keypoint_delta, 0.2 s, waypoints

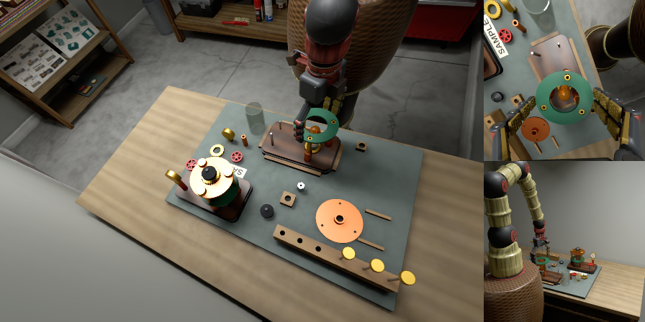R 102 511 389, 0 100 0, 73 0 68, 115. Base. Camera 668, -16 85 50, 98 19 0

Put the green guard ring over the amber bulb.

R500503500504501504496501496 B500500500
